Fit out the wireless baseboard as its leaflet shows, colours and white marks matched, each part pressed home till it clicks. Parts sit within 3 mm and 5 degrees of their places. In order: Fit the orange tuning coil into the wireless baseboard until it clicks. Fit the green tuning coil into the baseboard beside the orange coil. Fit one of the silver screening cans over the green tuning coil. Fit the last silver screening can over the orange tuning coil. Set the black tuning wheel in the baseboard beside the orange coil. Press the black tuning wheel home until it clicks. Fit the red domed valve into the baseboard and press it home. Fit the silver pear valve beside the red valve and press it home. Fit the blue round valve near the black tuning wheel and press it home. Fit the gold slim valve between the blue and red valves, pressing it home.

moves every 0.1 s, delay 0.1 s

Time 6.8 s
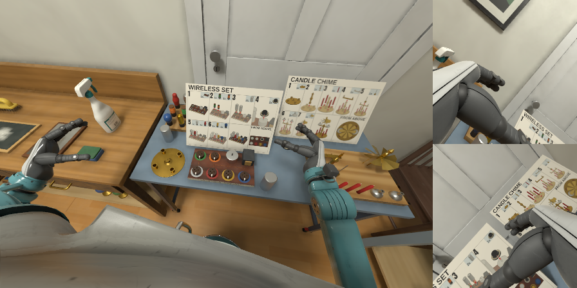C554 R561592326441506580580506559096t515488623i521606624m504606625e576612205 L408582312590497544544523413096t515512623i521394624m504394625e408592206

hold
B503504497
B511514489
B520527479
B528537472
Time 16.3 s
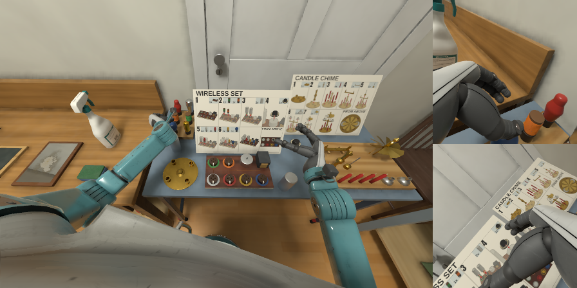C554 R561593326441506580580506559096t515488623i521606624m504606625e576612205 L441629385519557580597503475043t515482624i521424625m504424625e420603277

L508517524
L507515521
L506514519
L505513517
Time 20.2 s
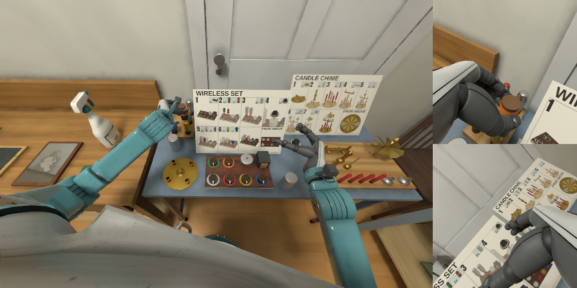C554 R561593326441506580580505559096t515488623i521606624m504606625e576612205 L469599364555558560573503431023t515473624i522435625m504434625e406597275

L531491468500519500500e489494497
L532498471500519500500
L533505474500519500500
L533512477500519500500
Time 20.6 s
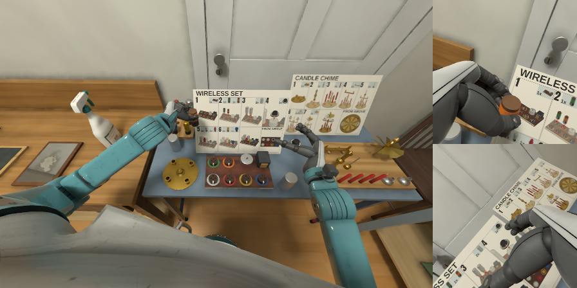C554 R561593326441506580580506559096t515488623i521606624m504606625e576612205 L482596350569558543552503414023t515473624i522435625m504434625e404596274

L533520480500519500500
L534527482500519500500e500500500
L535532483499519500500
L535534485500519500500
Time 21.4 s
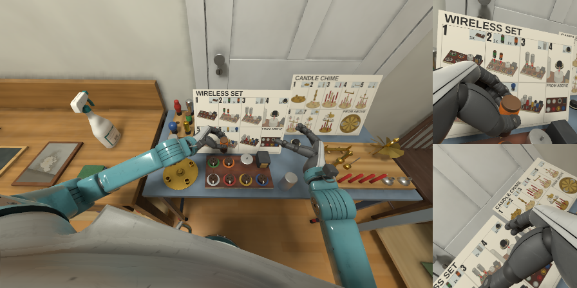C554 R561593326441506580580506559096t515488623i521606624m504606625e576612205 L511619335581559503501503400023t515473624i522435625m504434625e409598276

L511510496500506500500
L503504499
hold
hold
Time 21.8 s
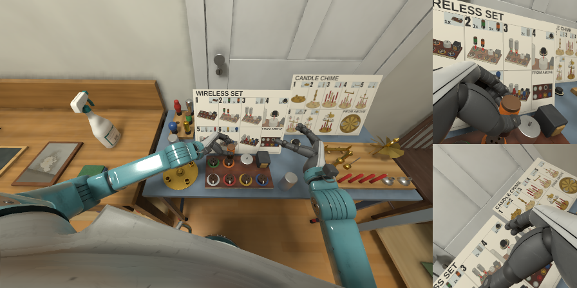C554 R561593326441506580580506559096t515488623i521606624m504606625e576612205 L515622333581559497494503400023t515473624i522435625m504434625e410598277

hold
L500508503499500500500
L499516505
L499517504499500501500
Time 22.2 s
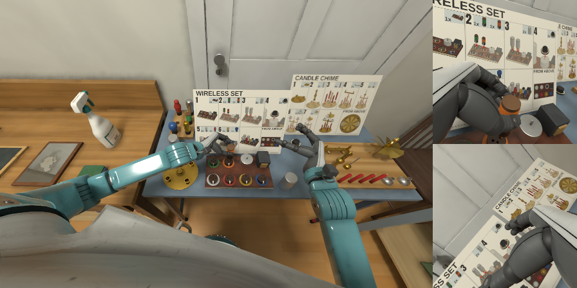C554 R561593326441506580580506559096t515488623i521606624m504606625e576612205 L515626334581559496494502400023t515473624i522435625m504434625e410599277

L499514501
L499510500
L500507500
L500506500
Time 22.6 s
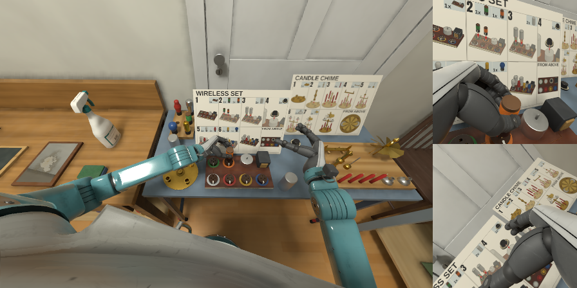C554 R561593326441506580580506559096t515488623i521606624m504606625e576612205 L515630334580560496494501400023t515473624i522435625m504434625e411599276

L500505500
hold
hold
hold
L500505500t503471489i498519493m501510496e500499501
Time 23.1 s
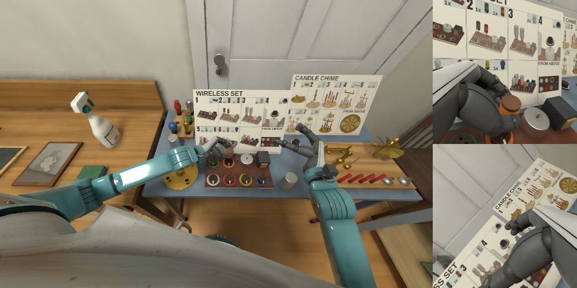C554 R561593326441506580580506559096t515488623i521606624m504606625e576612205 L515631334580559496494502400023t516473624i522435625m504434625e411600276

L500508500t503469488i498521492m501511496e500499501
L499511500500501501500t503468487i499522492m501512496
L499515500500502501500
L499517500499502501500
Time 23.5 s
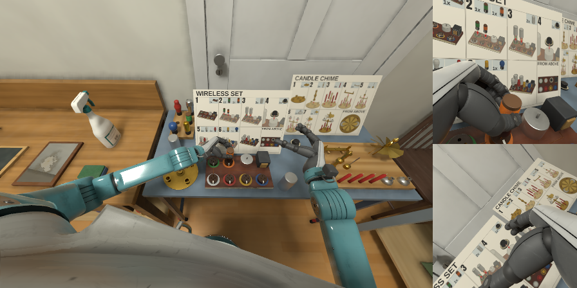C554 R561593327441505580580505559096t515488623i521606624m504606625e576612205 L515632335581558496492503400022t519472624i523435625m505435625e411599277

L498519499498502502500
L498520499
L498520499
L498519498
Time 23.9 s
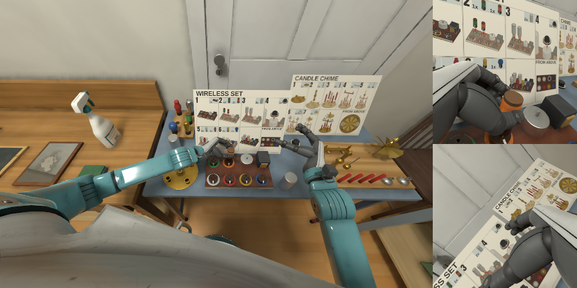C554 R561593327441505580580505559096t515488623i521606624m504606625e576612205 L515633335581558494490504401021t523471623i524435626m505435625e411599279

L497517498
L497513498498498503500
L497508498
L498505498498497503500
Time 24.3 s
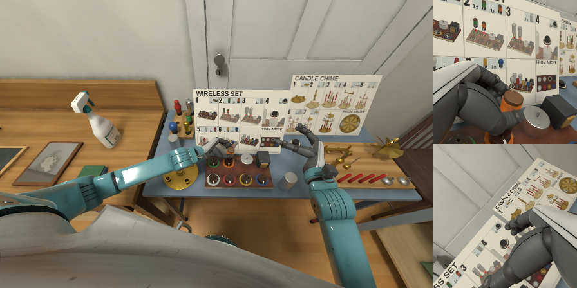C554 R561593327441505580580506559096t515488623i521606624m504606625e576612205 L515633335581558495491504400021t523471623i524435626m505435625e411599278

L498503498
hold
L499504500
hold
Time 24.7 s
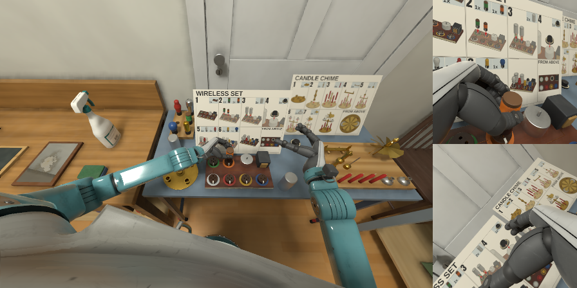C554 R561593326441506580580506559096t515488623i521606624m504606625e576612205 L515633334580559496493503400022t521471623i523435626m505434625e411599277

Lt499470488m500513495
hold
L500506500
L500509500499501501500
L499512499
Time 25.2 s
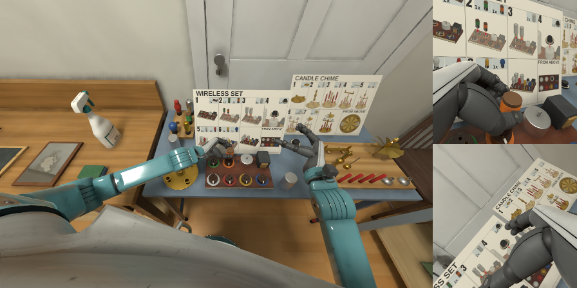C554 R561593327441506580580505559096t515488623i521606624m504606625e576612205 L515633335581559495492503400021t522471623i523435626m504435625e412599277

L498516499499501501500
L499519499499501501500
L499522498498501502500
L498523498
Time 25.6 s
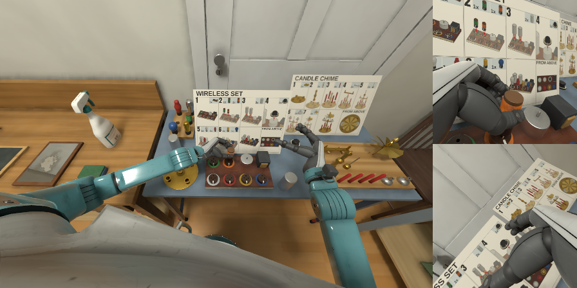C554 R561593327441505580580505559096t515488623i521606624m504606625e576612205 L515635335581558494490504401020t525470623i523436625m504435624e412599278

hold
L501497500t498484493i498512495m500506499
L499488499500499500500t498486494
L499487500500498500500t495511505i500495502m500493504
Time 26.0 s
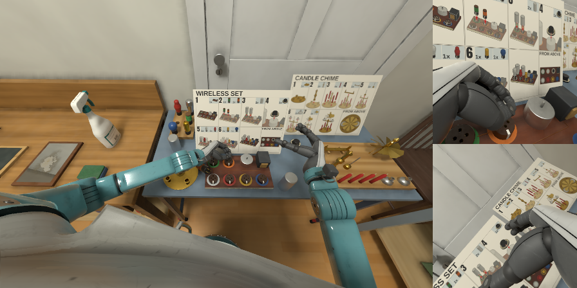C554 R561593326441505580580506559096t515488623i521606624m504606625e576612205 L515637334580559494491502400000t519454619i520445623m505449621e412600277

Lt496513505i501494502m500491504
hold
R500500500 L500500500i501497501
hold
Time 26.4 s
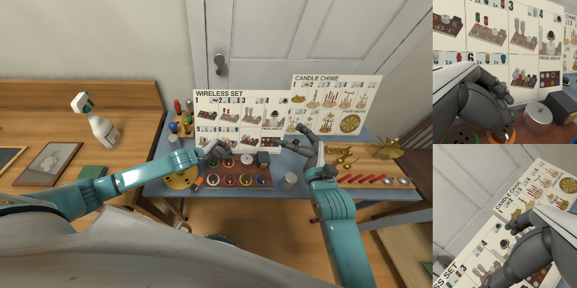C554 R561593326441506580580506559096t515488623i521606624m504606625e576612205 L514635334580559495492502400011t515466624i521440625m505440625e412600276

hold
hold
hold
hold
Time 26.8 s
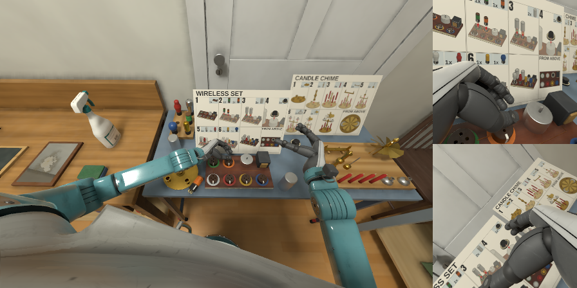C554 R561593326441506580580506559096t515488623i521606624m504606625e576612205 L514635334580559495492502400012t515467624i521439625m505440625e412600276

L498488500500500501500t500503500i500497500m500497500
L494476501500498502500t500509500i500491500m500491500
L481472503501495506500t500512500i500488500m500488500
L467477504501492511500
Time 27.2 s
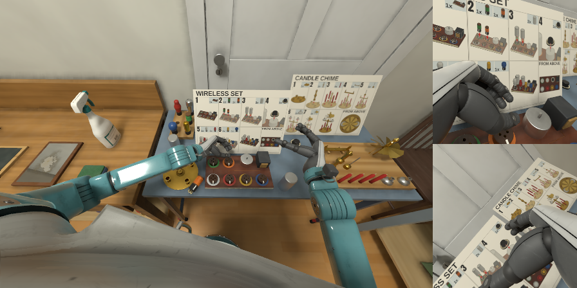C554 R561593326441505580580506559096t515488623i521606624m504606625e576612205 L511628335578563498495502400027t515474624i521432625m505432625e408597277

L459481505501490514500
L456484505500489515500e476481502
L455485506500489515500
L455485507499489515500
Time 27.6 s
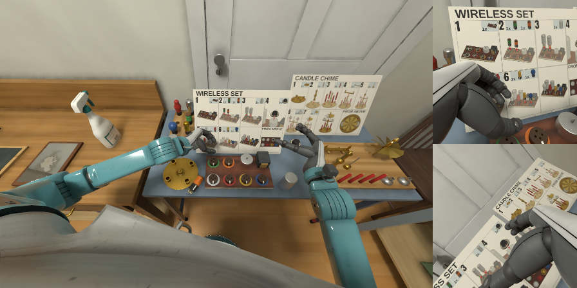C554 R561593326441505580580506559096t515488623i521606624m504606625e576612205 L492621337563577509510503401037t515479624i521427625m505427625e398590277

L455486506498489515500
L455487507498489515500
L455490507498489515500
L455492507497489516500e487480506
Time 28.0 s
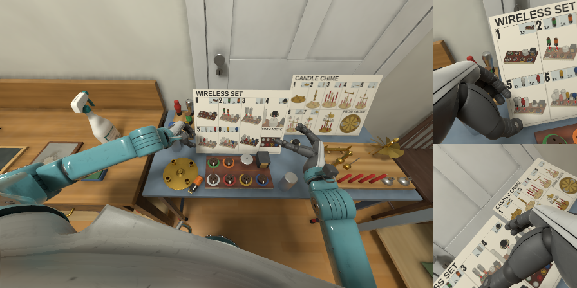C554 R561593326441506580580506559096t515488623i521606624m504606625e576612205 L473616340544589515525504403037t515479624i521427625m505427625e392582278

L455494508496489516500e489480507
L455497508495488515500e491483505
L455500508495488515500e493486504
L455502508495489515500
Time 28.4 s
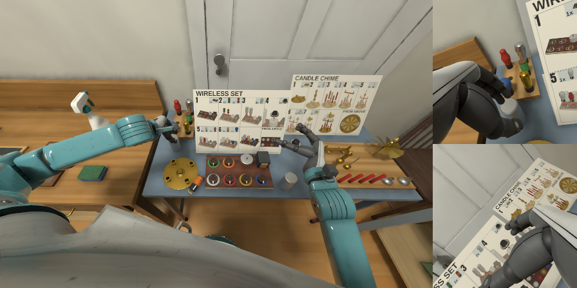C554 R561593326441506580580506559096t515488623i521606624m504606625e576612205 L453614343521597515540506409037t515479624i521427625m505427625e387574280

L455504508494489514500
L455506508493488514500
L455509508493488514500
L455512509493489514500
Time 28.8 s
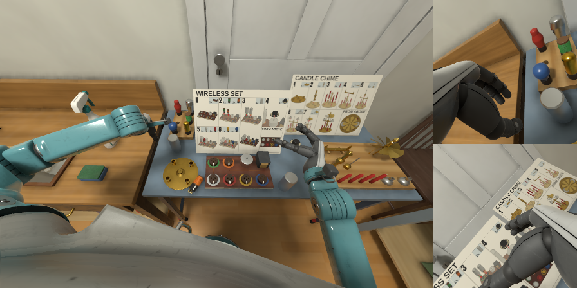C554 R561593326441506580580506559096t515488623i521606624m504606625e576612205 L433617346499600507553507416037t515479624i521427625m505427625e386571281

L455513509492489514500
L455513509492489513500
L456513509492489512500
L459512508492490511500
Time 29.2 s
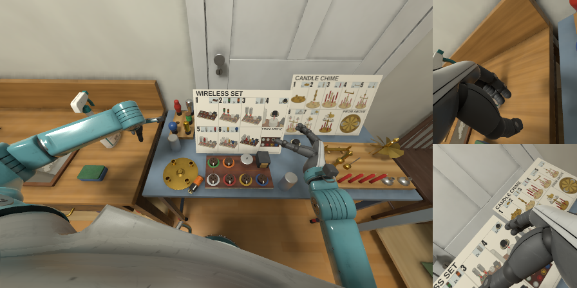C554 R561593326441506580580506559096t515488623i521606624m504606625e576612205 L413622349481598494565508425037t515479624i521427625m505427625e386571282

L467509507493492509500
L475507505495494507500
L486504503497497504500
L495501501499499502500
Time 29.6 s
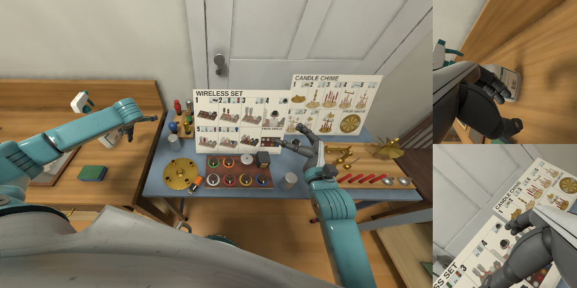C554 R561593326441506580580506559096t515488623i521606624m504606625e576612205 L402625351472595484571509430037t515479624i521427625m505427625e388572284

L500500500
hold
hold
B500498500
B499491500
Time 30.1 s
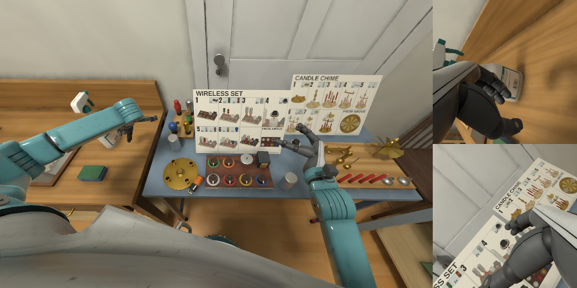C554 R561593326441506580580506559096t515488623i521606624m504606625e577612205 L402625351472595484571509430037t515479624i521427625m505427625e389572284

B498480500
B497469500
B496460499
B495452499
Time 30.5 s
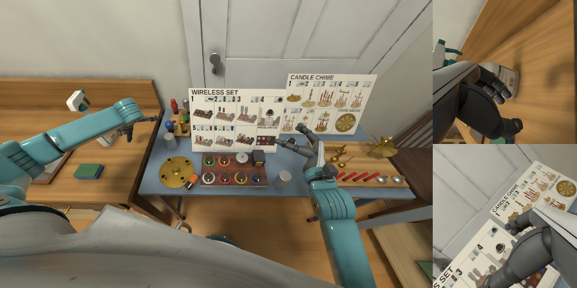C554 R561593326441506580580506559096t515488623i521606624m504606625e579612204 L402625351472595484571509430037t515479624i521427625m505427625e391572283

B494446500
B494441500
B494437499
B494434499
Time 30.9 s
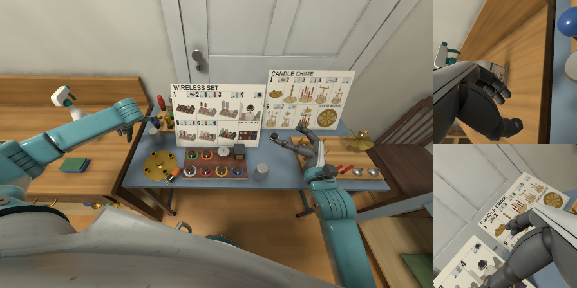C554 R561593326441506580580506559096t515488623i521606624m504606625e580612204 L402625351472595484571509430037t515479624i521427625m505427625e392572283

B493433500
B493435500
B494438499
B495443499
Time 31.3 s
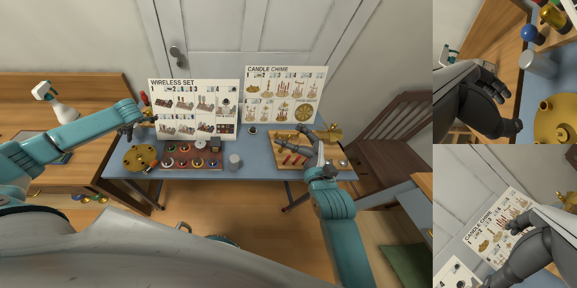C554 R561593327441505580580506559096t515488623i521606624m504606625e579612204 L402625351472595484571509430037t515479624i521427625m505427625e391572283

B495449500
B495456500
B496464500
B497473499
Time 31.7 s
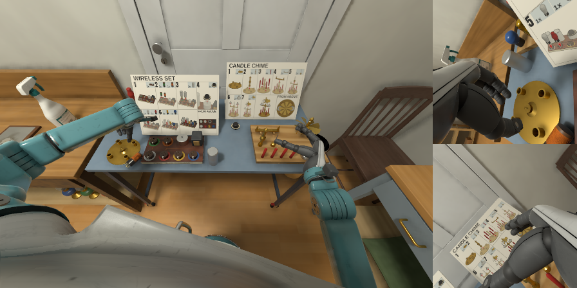C554 R561593327441505580580506559096t515488623i521606624m504606625e578612205 L402625351472595484571509430037t515479624i521427625m505427625e390572284

B499483499
hold
hold
hold
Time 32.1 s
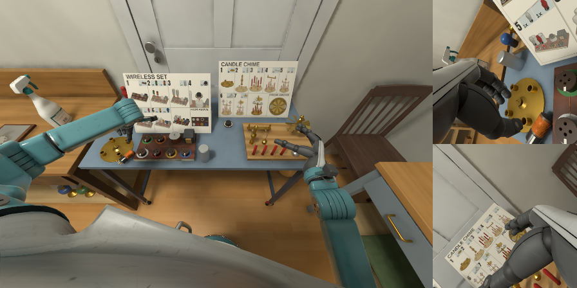C554 R561593326441505580580506559096t515488623i521606624m504606625e576612205 L402625351472594484571509430037t515479624i521427625m505427625e388572284

hold
hold
hold
hold
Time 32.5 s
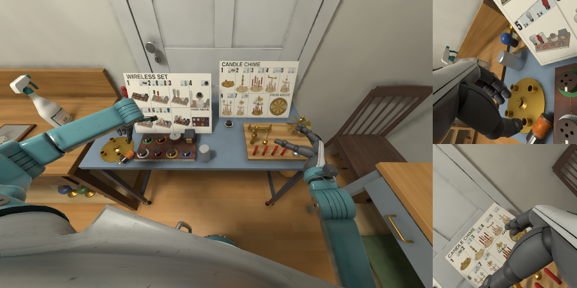C554 R561593326441506580580506559096t515488623i521606624m504606625e576612205 L402625351472595484571509430037t515479624i521427625m505427625e388572284

L495512495500501500500
L490523490500502500500
L486530486500503501500
L485531486500503501500
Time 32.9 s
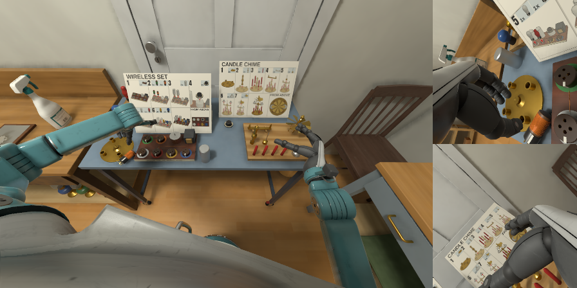C554 R561593326441506580580506559096t515488623i521606624m504606625e576612205 L399631348471594484570509429037t515479624i521427625m505427625e386572281

L488529489
L492524493500501500500
L496520496500501500500
L499518498
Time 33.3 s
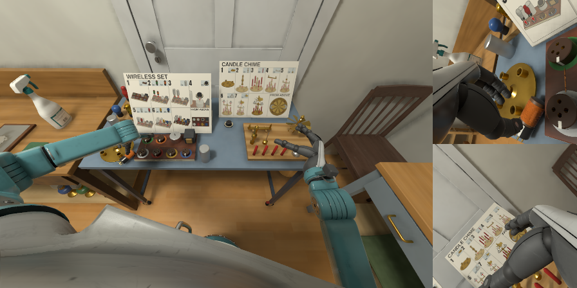C554 R561593326441506580580506559096t515488623i521606624m504606625e576612205 L395643344470594485568510427037t515479624i521427625m505427625e386574278

L500517499
L500516500
L500515500
L500514500
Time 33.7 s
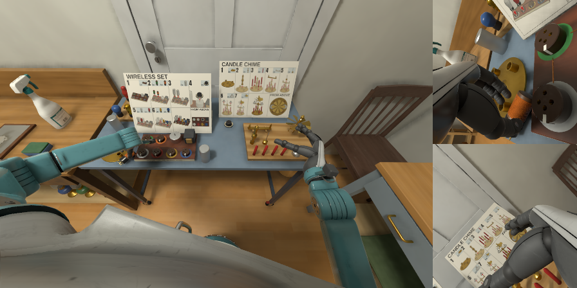C554 R561593326441506580580506559096t515488623i521606624m504606625e576612205 L395650344470594485567509427037t515479624i521427625m505427625e388578277

hold
L500503500
hold
hold
hold
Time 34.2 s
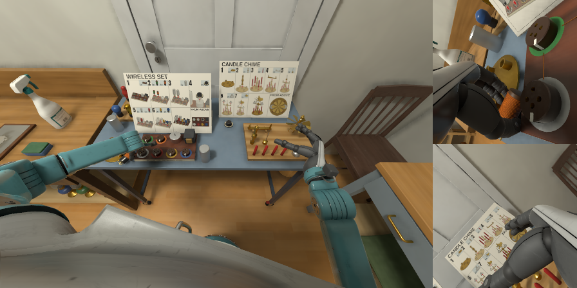C554 R561593326441506580580506559096t515488623i521606624m504606625e576612205 L395653344470594485567510427037t515479624i521427625m505427625e389579277

Lt500495500i500504500m500505500
Lt500489500i500510500m500511500
Lt500489500i500511500m500511500
Lt500499500i499500500m500499500
Lt501492497i499503498m500498498
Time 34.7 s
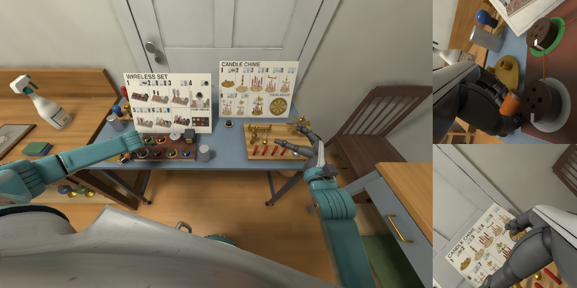C554 R561593326441506580580506559096t515488623i521606624m504606625e576612205 L395652344470594485567510427027t515475625i521432626m504434626e388579277

Lt502483495i499508497m500501498
Lt502481494i500512496m500504498
Lt502484495m500505499
Lt502482495i500515496m500507498
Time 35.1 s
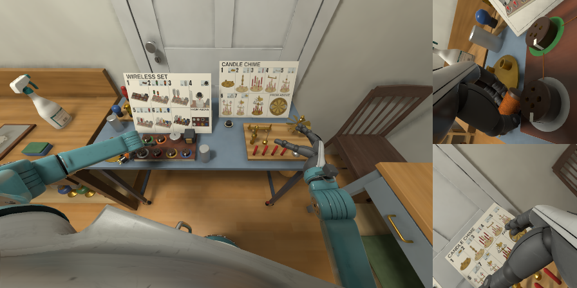C554 R561593326441506580580506559096t515488623i521606624m504606625e576612205 L395653344470594485567510427025t515472623i521431625m504433624e389579277

hold
Li499514497
hold
hold
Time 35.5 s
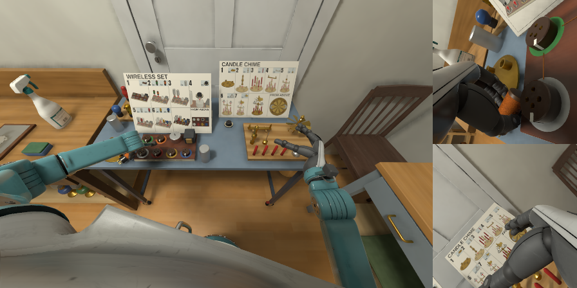C554 R561593326441506580580506559096t515488623i521606624m504606625e576612205 L395652344470594485567510427025t515473624i521432625m504434624e388579277

hold
L500491500
L500481501
L497474507501500498500
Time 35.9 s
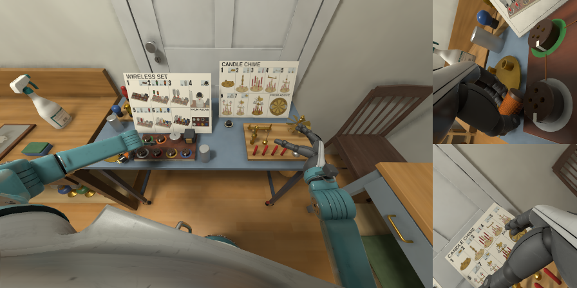C554 R561593326441506580580506559096t515488623i521606624m504606625e576612205 L395649344470594485567510426024t515472624i521433625m504434624e387577277

L494471515503500497500t503480494i500513496m500507498
L491468526505499494500e492481506
L489466534507499492500
L488464539509499491500
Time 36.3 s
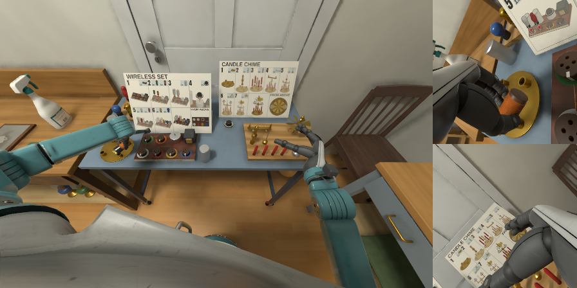C554 R561593326441506580580506559096t515488623i521606624m504606625e576612205 L392636354478597491569509428024t515472624i521433625m504434624e384570279

L489465539510499490500
L493469536512498489500
L498474531513498488500
L503481526513498488500
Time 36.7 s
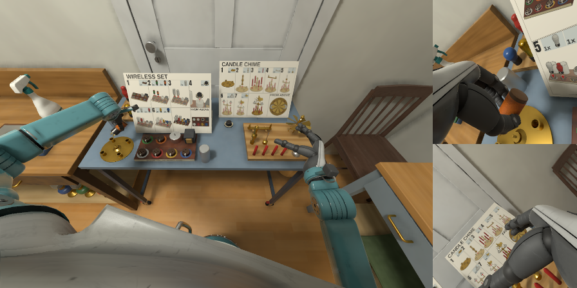C554 R561593326441506580580506559096t515488623i521606624m504606625e576612205 L389623370493600507572510431024t515472624i521433625m504434624e384566281

L506486522514498488500
L509491517514498488500
L512494514514498489500
L514497512514499489500
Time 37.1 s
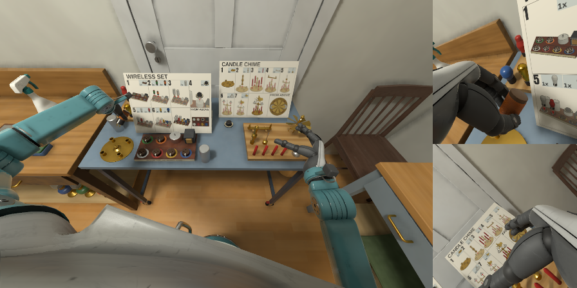C554 R561593326441506580580506559096t515488623i521606624m504606625e576612205 L393618378509596526575511435024t515472624i521433625m504434624e383567280

L515500510515499489500e499505494
L515501509515498489500e500507493
L516502508515498489500
L517502508515498490500t502479493i499514496
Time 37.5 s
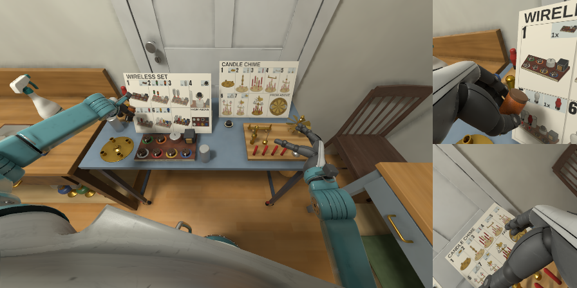C554 R561593326441506580580506559096t515488623i521606624m504606625e576612205 L400618383523586546578512439024t515472624i521433625m504434624e384571278

L517502507515498490500
L517503504515498490500
L518504501515498490500
L520506497516498491500
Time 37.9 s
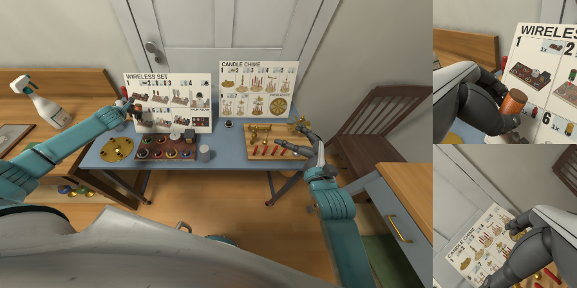C554 R561593326441506580580506559096t515488623i521606624m504606625e576612205 L408619386533570564582513444024t515472624i521433625m504434624e387580274

L521507493516499491500
L523509485516499491500e521535474
L525510477516498491500e527537467
L527513468515498492500
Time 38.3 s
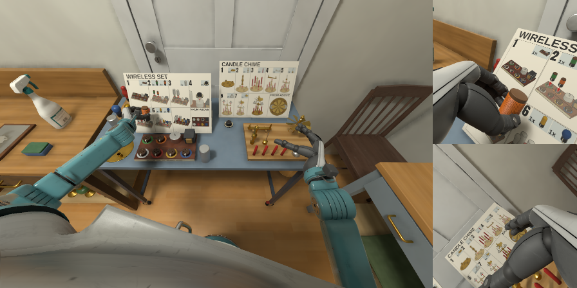C554 R561593326441506580580506559096t515488623i521606624m504606625e576612205 L418622381539549578585514449024t515472624i521433625m504434625e396595263

L526514463514498493500
L522512466512499494500
L517509475509499496500
L510506487
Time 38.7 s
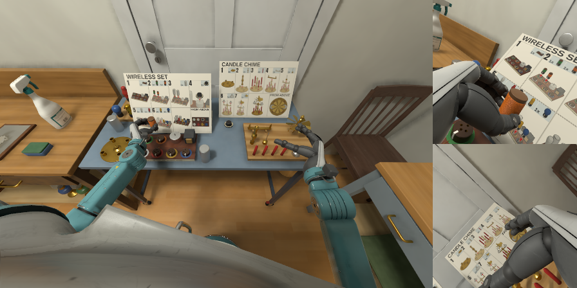C554 R561593327441506580580506559096t515488623i521606624m504606625e576612205 L427626368541532586587516453024t515472624i521433625m504434625e412607246

hold
L500500500501500499500
L500500500
L500500500500500500500
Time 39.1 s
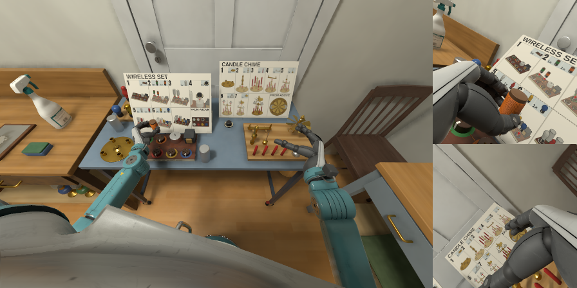C554 R561593326441506580580506559096t515488623i521606624m504606625e576612205 L428626367541530586587515453024t515472624i521433625m504434625e415609244

L500504500498500500500e504502499
L500511499496499498500e508504499
L501516499495499498500e509504500
L501515500496499498500e508503501
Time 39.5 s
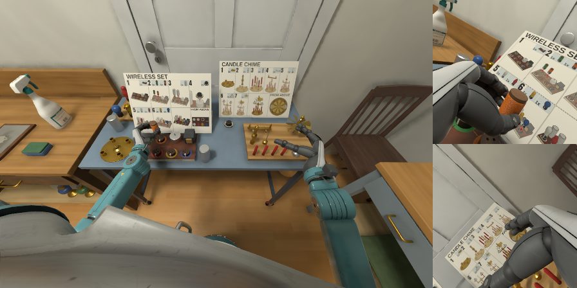C554 R561593326441506580580506559096t515488623i521606624m504606625e576612205 L428630366541533585588512453024t515472624i521433625m504434625e418609244

L501512500e507502501
L500509500
L500506500
L500505500e508503499
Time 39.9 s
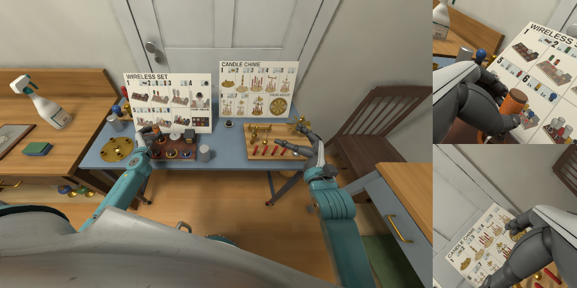C554 R561593326441506580580506559096t515488623i521606624m504606625e576612205 L429634366541534585588510454024t515472624i521433625m504434625e420610244

Le508503499
L500502500
hold
hold
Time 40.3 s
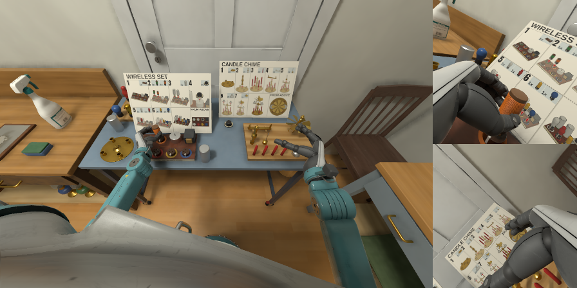C554 R561593326441506580580506559096t515488623i521606624m504606625e576612205 L428635367541534585588510454024t516472624i521433625m504434624e422611244

Lt501479494
hold
L500503499
L500504500
hold
